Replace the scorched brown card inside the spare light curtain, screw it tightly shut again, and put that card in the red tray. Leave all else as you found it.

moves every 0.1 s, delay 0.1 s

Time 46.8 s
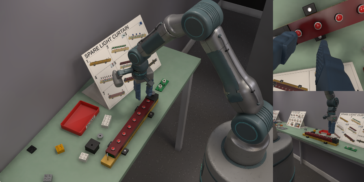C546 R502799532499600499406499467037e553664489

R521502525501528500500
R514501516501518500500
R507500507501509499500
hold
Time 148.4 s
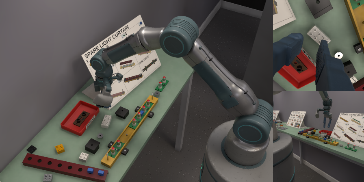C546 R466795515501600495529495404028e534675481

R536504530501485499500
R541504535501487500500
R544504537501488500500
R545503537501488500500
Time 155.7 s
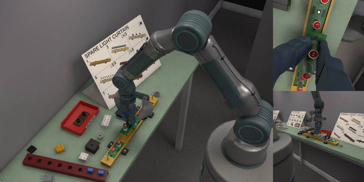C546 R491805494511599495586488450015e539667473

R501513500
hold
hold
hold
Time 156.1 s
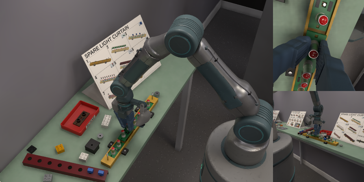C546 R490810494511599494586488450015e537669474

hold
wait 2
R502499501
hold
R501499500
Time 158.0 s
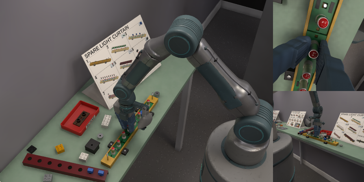C546 R491814494505600497586495450015e537669474

hold
R501500500501500502500
hold
hold
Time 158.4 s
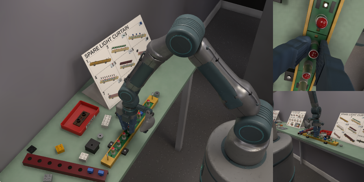C546 R491815494500600500587500450015e537669474

R501499500500500500513
hold
hold
hold
R501498499
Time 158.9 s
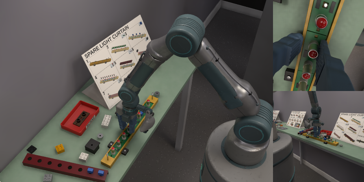C546 R491815494500600500587500450028e537669474

R502492499
R503484498
R502471498
R500463494500502499493
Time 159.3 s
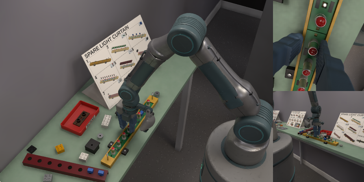C546 R491812494500600500587500450028e539667473

R492467482499511498500
R484478467497521496500
R478490457496528495500
R476497453495530495500
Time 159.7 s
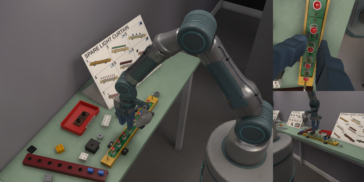C546 R488800486502600498578497437021e544661467

R476500452494531496500
R476500452494531497500
R476500452493531498500
R476500452493530499500
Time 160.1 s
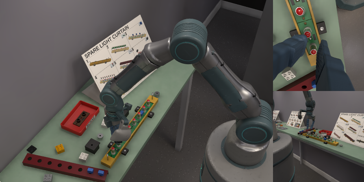C546 R476799464506599488538486409021e537666458

R475500452493530500500
R475501453493530500500
R476505456493529501500
R479510462493526502500
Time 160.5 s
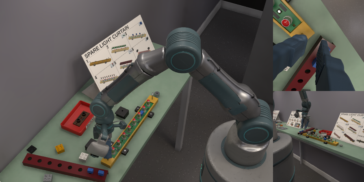C546 R467800447501598479502479402021e533668453

R487515476495517502500
R495518490
R499513499
hold
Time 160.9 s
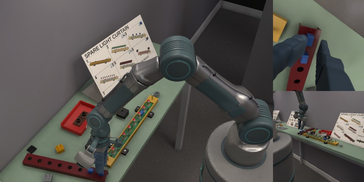C546 R461807436494596473477473406021e528673450

hold
R502498500
hold
hold
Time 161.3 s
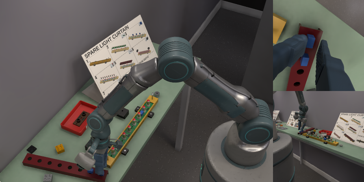C546 R461807436494596473478472407021e528673450

R501506501
R501512501500499500500
R501515502
R502512502
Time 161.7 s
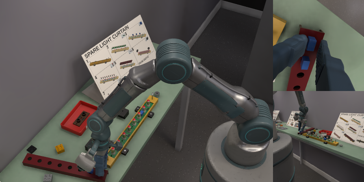C546 R461811436494596473478472406021e527674450

R502506501
hold
hold
R502499501500499500479
hold
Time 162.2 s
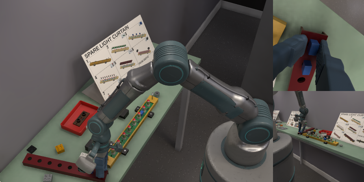C546 R461813436494596473479472406021e525676450

hold
R501498500
R501497500
R501492500
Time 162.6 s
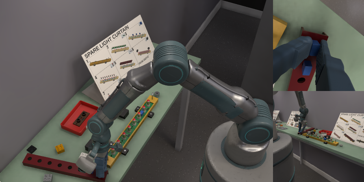C546 R461813436494596473479472406013e525676450

R501487500
R501485501
R501487501
R501492501
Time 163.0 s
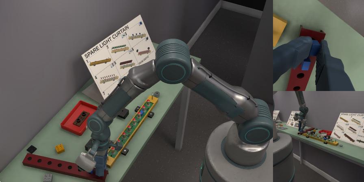C546 R461810436494596473479472406013e527674450

hold
hold
R504486504500498500500
R507474510500494500500
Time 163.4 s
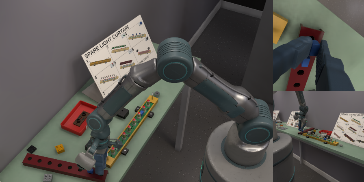C546 R461808436494596473479472406013e528673450

R514475523499481501500
R521488536499467500500
R524496544499460499500
R526497547500459498500
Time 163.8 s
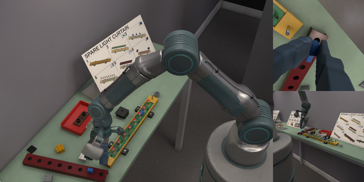C546 R466800445500596472505472404013e532669455

R527497547500459499500
R527497547500459499500
R526498548500459498500
R524500545500461498500
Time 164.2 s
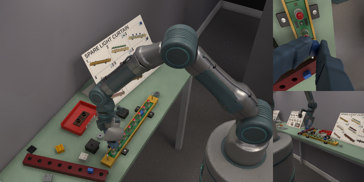C546 R476799464516596476557471423013e532670463

R517508533500472499500
R511514519501484499500
R505512508501493499500
hold
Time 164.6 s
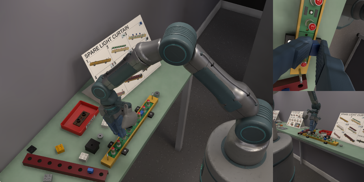C546 R483802478526595484582469452013e531673468

hold
hold
hold
R501505500
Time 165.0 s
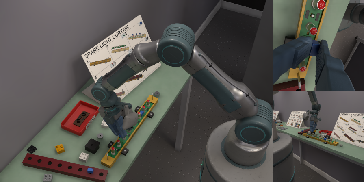C546 R483804479527595485583469454013e530674468

R501511500
R502517500
R501519500
R501516500
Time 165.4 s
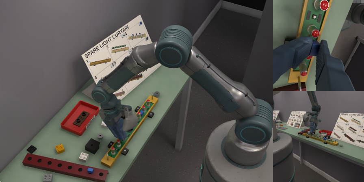C546 R483808479527595485583469454013e528676469

R501511500
R501507500
R501506500
R501503500
